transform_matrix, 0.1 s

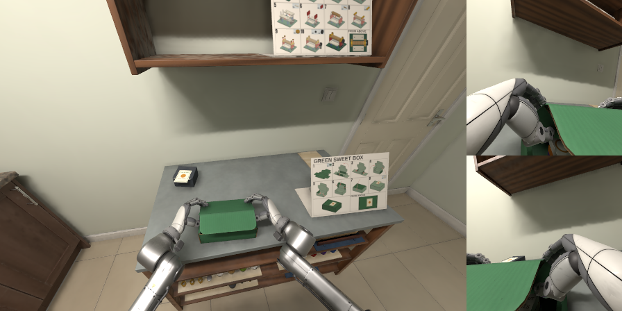R 557 -79 128, 35 78 -52, 88 -8 47, 38, tips 14 23 134, 24 77 136, 7 78 136, -11 84 131. L 544 106 126, 45 -73 -52, -86 -20 -46, 38, tips 14 -23 134, 25 -76 135, 7 -78 135, -11 -84 131. Base. Camera 139 -3 715, 81 -2 -59, -3 -100 0
right matrix: -0.328 0.878 0.348 0.557 0.619 -0.079 0.782 -0.079 0.714 0.471 -0.518 0.128; gripper: 0.038; thumb: 0.014 0.023 0.134; index: 0.024 0.077 0.136; middle: 0.007 0.078 0.136; ring: -0.011 0.084 0.131
left matrix: -0.234 -0.862 0.450 0.544 -0.655 -0.202 -0.728 0.106 0.719 -0.464 -0.517 0.126; gripper: 0.038; thumb: 0.014 -0.023 0.134; index: 0.025 -0.076 0.135; middle: 0.007 -0.078 0.135; ring: -0.011 -0.084 0.131
base: 0.000 0.000 0.000

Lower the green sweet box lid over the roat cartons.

right matrix: -0.325 0.880 0.347 0.558 0.617 -0.080 0.783 -0.079 0.716 0.468 -0.517 0.127; gripper: 0.051; thumb: 0.013 0.015 0.133; index: 0.024 0.082 0.136; middle: 0.007 0.083 0.135; ring: -0.012 0.089 0.131
left matrix: -0.229 -0.864 0.448 0.545 -0.653 -0.205 -0.729 0.106 0.722 -0.460 -0.518 0.125; gripper: 0.049; thumb: 0.013 -0.016 0.134; index: 0.025 -0.081 0.135; middle: 0.007 -0.083 0.135; ring: -0.011 -0.086 0.131
